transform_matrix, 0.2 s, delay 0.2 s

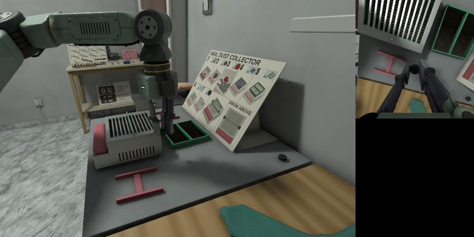R 619 89 119, 1 0 -100, 99 15 1, 21. Base. Camera 430 -333 362, 44 79 -43, 86 -50 -3
matrix: -0.148 0.989 0.012 0.619 0.989 0.148 0.000 0.089 -0.001 0.012 -1.000 0.119; gripper: 0.021
base: 0.000 0.000 0.000

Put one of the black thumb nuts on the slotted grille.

matrix: -0.457 0.889 0.004 0.557 0.889 0.457 -0.004 0.145 -0.005 0.002 -1.000 0.129; gripper: 0.010
